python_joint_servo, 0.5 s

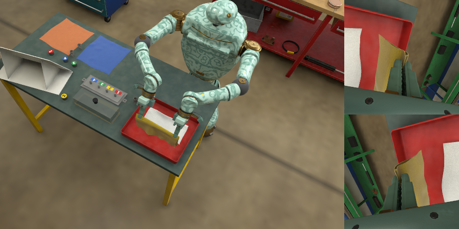R joints 107 18 -88 64 91 -85 -15, 736 -123 1003, 57 -1 -82, -82 1 -57, 3. L joints 108 12 -93 58 94 -81 -17, 742 91 997, 56 0 -83, 83 -1 56, 3. Torso joints 246. Base. Camera 1377 269 2271, -49 -17 -85, -46 88 9
right.servo_j([1.861, 0.313, -1.543, 1.119, 1.595, -1.481, -0.264])
right.gripper.move(0.003)
left.servo_j([1.890, 0.207, -1.624, 1.006, 1.644, -1.419, -0.299])
left.gripper.move(0.003)
torso.move(0.246)
base.move(0.000, 0.000, 0.000)

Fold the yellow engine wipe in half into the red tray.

right.servo_j([1.789, 0.151, -1.510, 0.741, 1.462, -1.262, -0.515])
right.gripper.move(0.001)
left.servo_j([1.805, 0.014, -1.580, 0.559, 1.530, -1.201, -0.596])
left.gripper.move(0.002)
